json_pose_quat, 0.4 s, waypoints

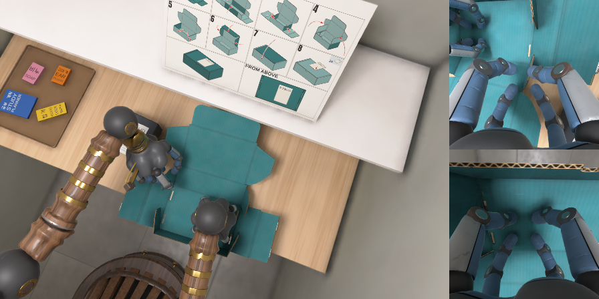R 577 -221 21, 0 0 -100, 65 76 0, 43, tips 0 -31 179, 32 0 179, 1 32 179, -32 0 179. L 647 -27 104, -22 -33 -92, -79 62 -3, 33, tips 0 22 179, 31 0 179, 0 -31 179, -31 0 179. Base. Camera 573 -262 1134, 21 8 -97, 35 -94 0
{"right": {"position": [0.577, -0.221, 0.021], "rotation": [0.003, 0.344, 0.939, -0.001], "gripper": 0.043, "thumb": [0.000, -0.031, 0.179], "index": [0.032, 0.000, 0.179], "middle": [0.001, 0.032, 0.179], "ring": [-0.032, 0.000, 0.179]}, "left": {"position": [0.647, -0.027, 0.104], "rotation": [0.177, 0.426, -0.881, 0.102], "gripper": 0.033, "thumb": [0.000, 0.022, 0.179], "index": [0.031, 0.000, 0.179], "middle": [0.000, -0.031, 0.179], "ring": [-0.031, 0.000, 0.179]}, "base": [0.000, 0.000, 0.000]}

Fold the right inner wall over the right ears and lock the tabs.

{"right": {"position": [0.574, -0.221, 0.009], "rotation": [-0.001, 0.341, 0.940, -0.001], "gripper": 0.050, "thumb": [0.000, -0.035, 0.180], "index": [0.035, -0.001, 0.180], "middle": [0.004, 0.036, 0.180], "ring": [-0.036, 0.000, 0.181]}, "left": {"position": [0.649, -0.027, 0.072], "rotation": [0.199, 0.426, -0.878, 0.091], "gripper": 0.024, "thumb": [0.000, 0.019, 0.179], "index": [0.023, 0.000, 0.179], "middle": [0.000, -0.023, 0.179], "ring": [-0.022, 0.000, 0.179]}}
